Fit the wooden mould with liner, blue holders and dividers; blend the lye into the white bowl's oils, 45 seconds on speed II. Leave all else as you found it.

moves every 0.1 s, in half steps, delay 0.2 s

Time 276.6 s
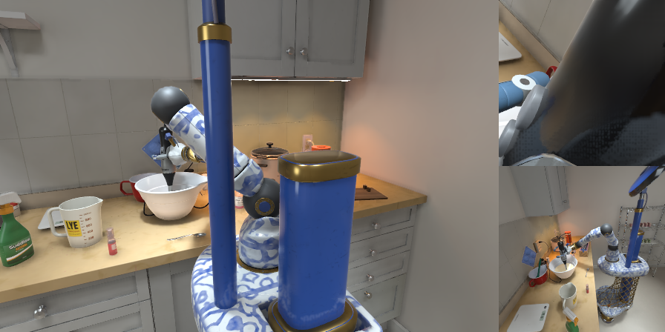C515 R407557528418514555556500583067t500460642i536524642m465523640e448503426

R518498492500520502500i500499501m500500501
R513498497500530502500m500499502
R510500500502536500500e489510440
R512500503502538500500t500501501e478522435
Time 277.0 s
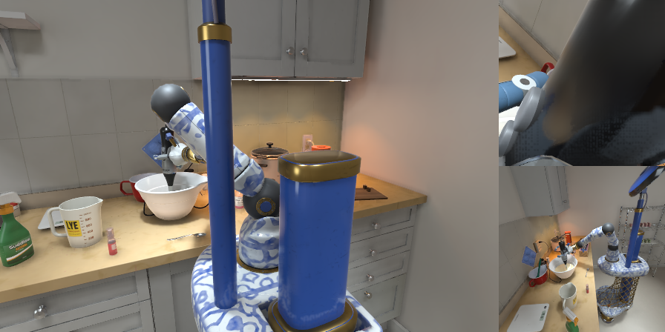C515 R410557527424513564564500577067t500460642i536524642m465523640e449502419

R512500503502540502500e476530433
R510500500502540502500e473540430
R510500500502540500500e469552429
R509500498502540500500t500501500
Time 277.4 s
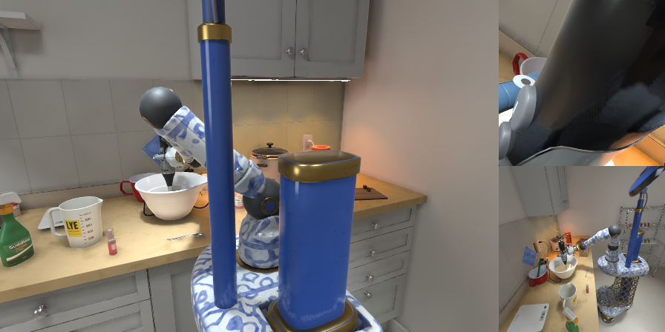C515 R413557528444512582583500556066t500461643i536524643m465522642e445507405

R509500498502540500500i500499501m500500501
R511500496504540501500i500499502m500499502
R509502496504542501500
R508500494502540500500i500499501m500499502
